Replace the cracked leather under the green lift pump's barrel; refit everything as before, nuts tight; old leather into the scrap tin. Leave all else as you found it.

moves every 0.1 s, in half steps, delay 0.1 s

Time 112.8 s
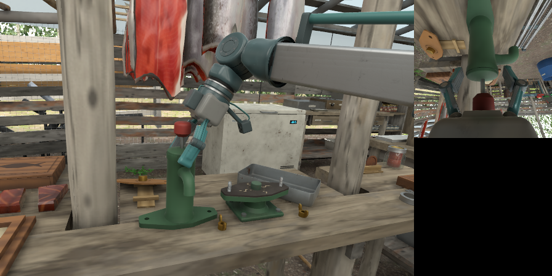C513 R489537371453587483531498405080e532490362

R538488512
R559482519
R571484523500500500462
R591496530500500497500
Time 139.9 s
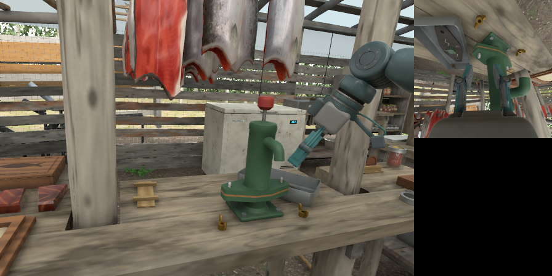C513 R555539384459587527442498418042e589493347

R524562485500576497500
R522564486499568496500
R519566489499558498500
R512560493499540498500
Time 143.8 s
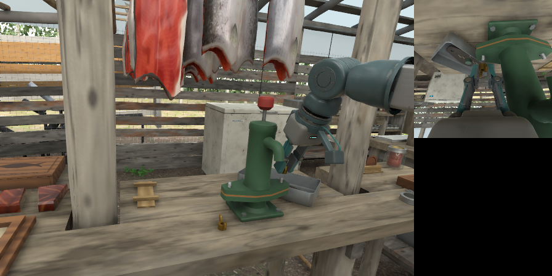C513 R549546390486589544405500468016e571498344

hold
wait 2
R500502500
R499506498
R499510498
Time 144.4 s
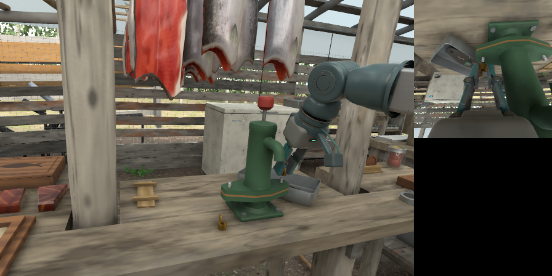C513 R549547390485588544405500468016e571498344

R500512500
R500514500
R500514500
R500512500
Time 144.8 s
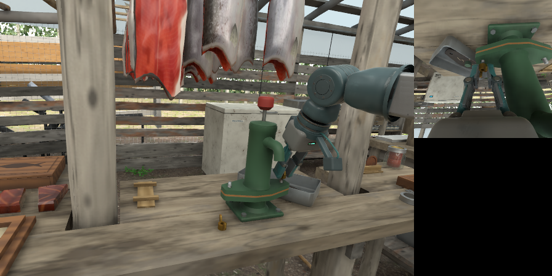C513 R549549390485588544405500468016e571500344

hold
hold
R500500500
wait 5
R500500500500500500516
hold
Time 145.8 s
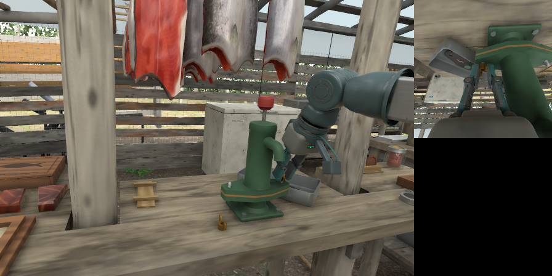C513 R549550390485588544405500468016e571501344

hold
hold
hold
hold
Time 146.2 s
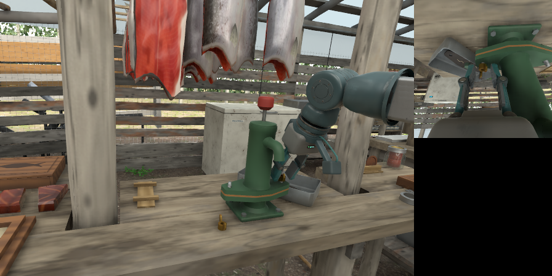C513 R549550390485588544405500468032e571501344

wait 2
R502500503493500498500
R504500509486500495508
R503500515474500492500
R503500520467500489500
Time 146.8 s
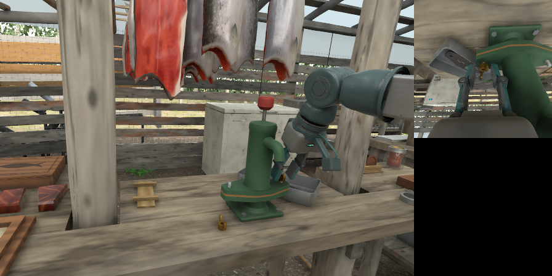C513 R549550391487591540405500468036e571500346

R501500522461500487500
R499500523455500486500
R502500523454500484500
R507502527455500486500
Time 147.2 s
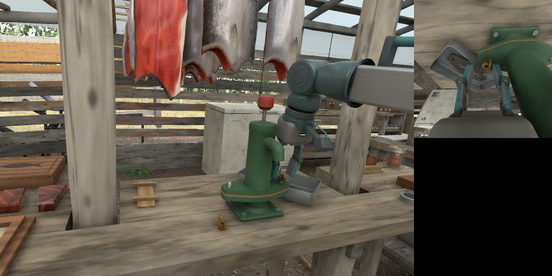C513 R550550394494598517405500468040e566497361

R514502527470500490500
R523502525
R541500512
R555500497
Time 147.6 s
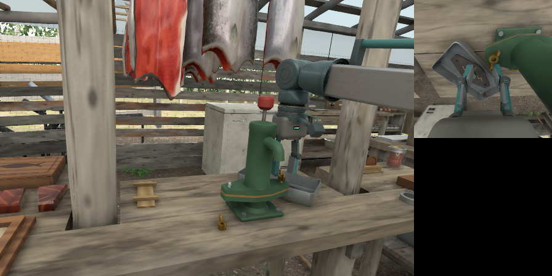C513 R552551399500600500405500468041e564496376

R555500470
R539500445500500500500
R511500430
R486500433
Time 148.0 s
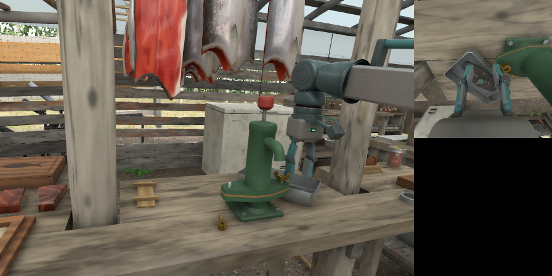C513 R560551393500600500405500468040e571496373

R456500460
R436502487
R440500526
R458500555
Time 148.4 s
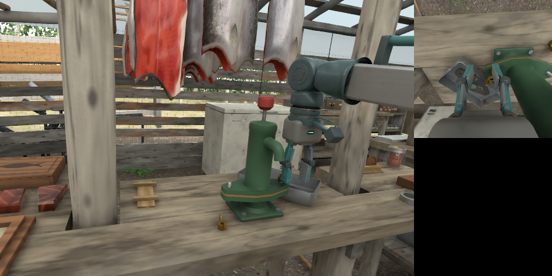C513 R553551387500600500405500468040e567496365

R485500571
R508502569
R540502545
R565500517
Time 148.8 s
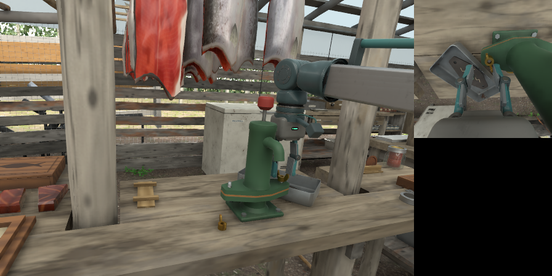C513 R551551398500600500405500468041e563496375

R562500480
R543500447
R518500430
R500500433
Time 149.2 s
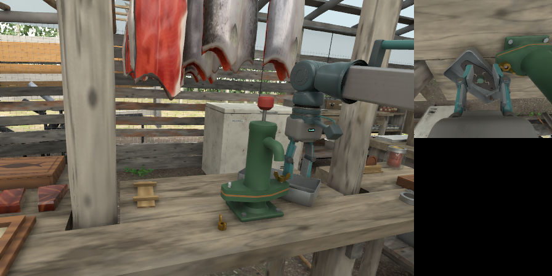C513 R560551394500600500405500468040e571496374

R466500453
R435500476
R436500514
R457500549
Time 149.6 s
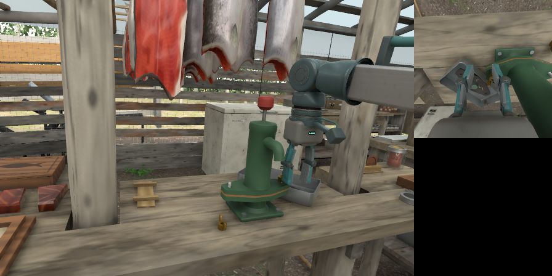C513 R554551387500600500405500468040e568496365

R479502570
R493502569
R529502550
R563500528
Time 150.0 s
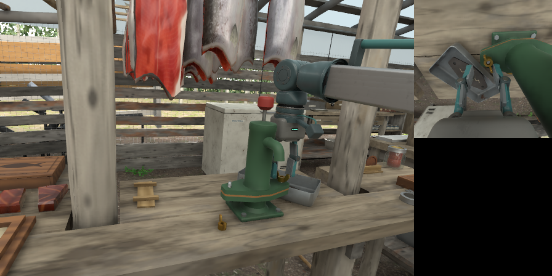C513 R550551397500600500405500468041e562496374

R566500492
R547500456
R525500432
R514500431
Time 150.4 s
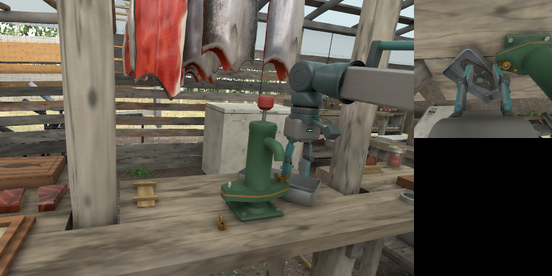C513 R559551395500600500405500468040e570496375

R476500443
R438500466
R432500505
R452500540
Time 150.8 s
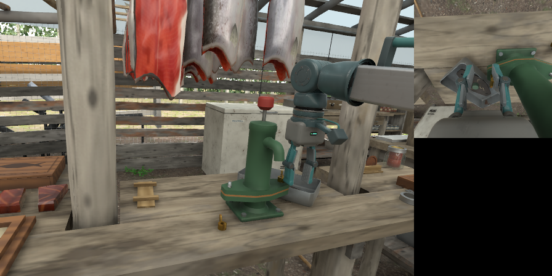C513 R555551387500600500405500468040e569496365

R473500564
R483502569
R519502560
R558500539
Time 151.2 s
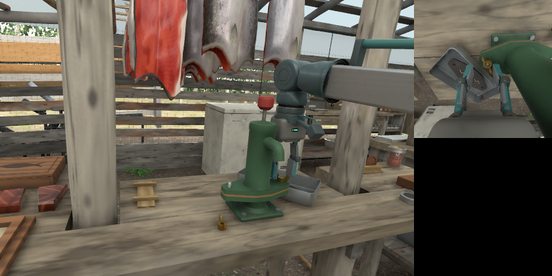C513 R550551396500600500405500468041e562496373

R566500502
R548500465
R531500438
R522500432
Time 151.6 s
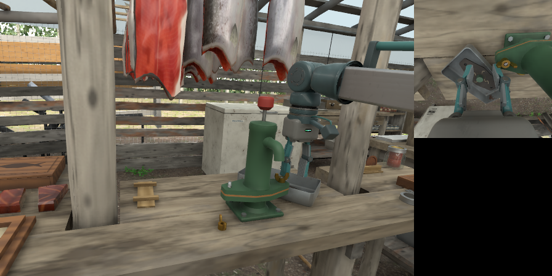C513 R559551396500600500405500468041e570496375

R487500438
R444500457
R434502494
R451500531
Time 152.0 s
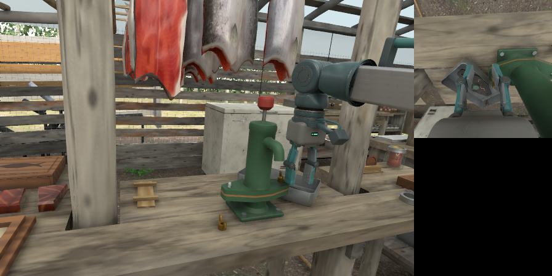C513 R556551387500600500405500468040e570497365

R468500558
R477500567
R496502555
R520500535
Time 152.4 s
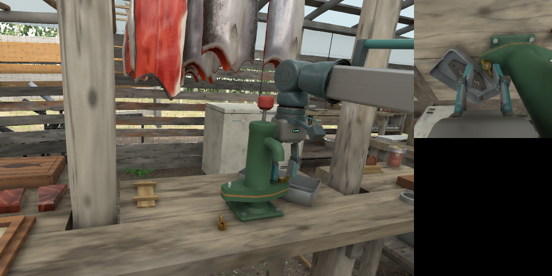C513 R549551395500600500405500468040e562496372

R530500518
R524500510
hold
hold
